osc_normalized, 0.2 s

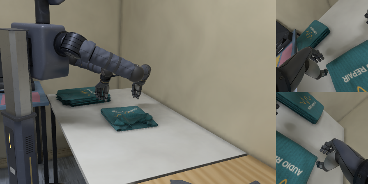R 606 -208 100, -4 -7 -100, 48 88 -8, 36, tips 15 22 124, 21 72 125, 4 72 125, -13 73 122, -27 75 109. L 409 -101 102, -3 -7 -100, -47 -88 8, 36, tips 15 -21 124, 21 -72 125, 4 -72 125, -13 -73 122, -28 -75 109. Base. Camera -743 -1220 603, 77 57 -27, 61 -79 5

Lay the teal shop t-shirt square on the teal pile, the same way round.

[0.004, 0.006, -0.040, -0.019, 0.009, 0.000, 0.21, 0.001, -0.006, 0.000, 0.000, 0.000, 0.000, 0.000, 0.000, 0.000, 0.000, 0.000, 0.000, 0.000, 0.000, 0.000, 0.006, 0.009, -0.044, -0.019, 0.008, 0.000, 0.23, -0.001, 0.006, 0.000, 0.000, 0.000, 0.000, 0.000, 0.000, 0.000, 0.000, 0.000, 0.000, 0.000, 0.000, 0.000, 0.000, 0.000, 0.000]
